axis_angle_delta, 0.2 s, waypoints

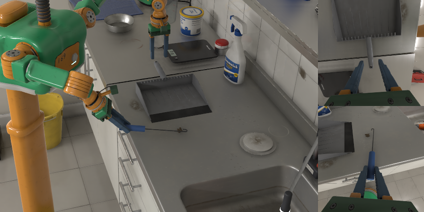R 316 62 46, 52 40 -75, 47 -87 -14, 20. L 236 467 115, 1 1 -100, -71 -70 -1, 44. Camera 1076 -1223 1171, -36 74 -57, 89 45 2

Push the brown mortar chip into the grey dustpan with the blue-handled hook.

right position: 0.0 0.0 -0.1; rotation: 0.78 0.62 0.00 0.2; gripper: 0.0
left position: 0.1 0.0 -2.3; rotation: -0.62 0.00 -0.78 0.7
